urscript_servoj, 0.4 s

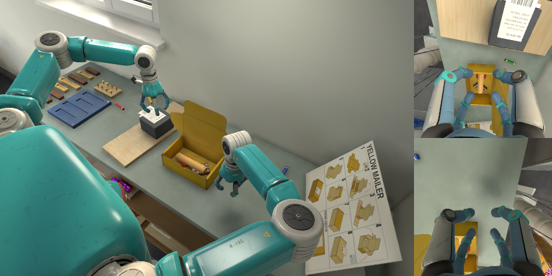R joints 84 44 -81 96 -89 80 100, 470 -147 954, 1 0 -100, -84 54 -1, 43, tips 0 -28 123, 28 0 123, 0 28 123, -28 0 123. L joints 91 66 -85 95 107 -78 -76, 489 271 1038, 0 -11 -99, 52 85 -9, 50, tips 0 32 123, 32 0 123, 0 -32 123, -32 0 123. Torso joints 476. Base. Camera 44 -416 1699, 51 47 -72, 70 -72 3
servoj([1.4649, 0.7767, -1.4173, 1.6688, -1.5621, 1.3968, 1.7527]) # right
rq_move(167) # right
set_thumb([0.000, -0.028, 0.123]) # right
set_index([0.028, 0.000, 0.123]) # right
set_middle([0.000, 0.028, 0.123]) # right
set_ring([-0.028, 0.000, 0.123]) # right
servoj([1.5899, 1.1573, -1.4838, 1.6631, 1.8645, -1.3657, -1.3198]) # left
rq_move(153) # left
set_thumb([0.000, 0.032, 0.123]) # left
set_index([0.032, 0.000, 0.123]) # left
set_middle([0.000, -0.032, 0.123]) # left
set_ring([-0.032, 0.000, 0.123]) # left
set_torso([0.476])
set_base([0.000, 0.000, 0.0000])

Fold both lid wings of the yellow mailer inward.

servoj([1.4404, 0.8901, -1.4180, 1.8051, -1.5719, 1.3909, 1.8538]) # right
set_thumb([0.000, -0.029, 0.124]) # right
set_index([0.029, 0.000, 0.124]) # right
set_middle([0.000, 0.029, 0.123]) # right
set_ring([-0.029, 0.000, 0.123]) # right
servoj([1.5974, 1.0502, -1.4655, 1.5941, 1.8605, -1.3845, -1.3588]) # left
set_middle([0.000, -0.031, 0.123]) # left
set_base([0.007, -0.003, 0.0582])
